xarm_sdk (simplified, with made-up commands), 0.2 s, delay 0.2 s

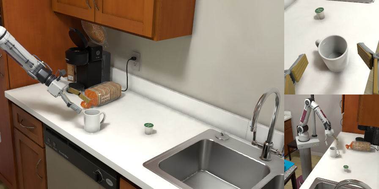R 562 237 123, 83 -5 -55, -6 -100 -1, 109. Camera 993 -1252 819, -9 92 -38, 99 12 6
arm.set_servo_cartesian([562.2, 237.5, 123.4, -179.2, -56.5, -4.3])
arm.set_gripper_position(643)

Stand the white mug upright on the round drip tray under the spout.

arm.set_servo_cartesian([591.3, 231.2, 82.4, -179.2, -56.5, -4.3])
arm.set_gripper_position(608)
